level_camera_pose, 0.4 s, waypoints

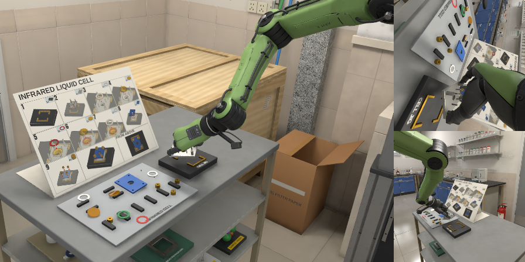R -2 566 1086, -17 64 75, -90 21 -38, 53, tips 16 1 125, 16 92 126, 6 46 62, -10 43 56. Base. Camera 658, 3 42 91, 100 -7 0
R500642521483564575410521462053t500500500i500500500m500500500r500500500 B500500500

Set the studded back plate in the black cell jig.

R504640534504562578400501504037t500512501i500488501
